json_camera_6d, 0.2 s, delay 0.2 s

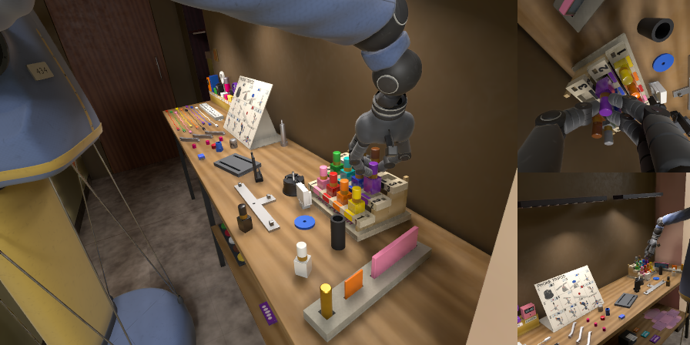R 280 -17 709, 18 58 80, -98 0 22, 10, tips 0 -16 175, 15 16 177, -15 16 177. Base. Camera 1323, -13 -89 -45
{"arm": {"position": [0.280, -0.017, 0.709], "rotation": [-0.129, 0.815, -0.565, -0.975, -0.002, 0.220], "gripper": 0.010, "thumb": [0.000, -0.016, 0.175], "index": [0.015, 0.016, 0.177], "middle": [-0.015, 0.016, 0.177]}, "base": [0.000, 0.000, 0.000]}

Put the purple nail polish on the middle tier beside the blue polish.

{"arm": {"position": [0.284, -0.007, 0.716], "rotation": [-0.154, 0.811, -0.565, -0.970, -0.015, 0.243], "gripper": 0.000, "thumb": [0.000, 0.000, 0.168], "index": [0.015, 0.002, 0.171], "middle": [-0.015, 0.003, 0.172]}, "base": [0.000, 0.000, 0.000]}
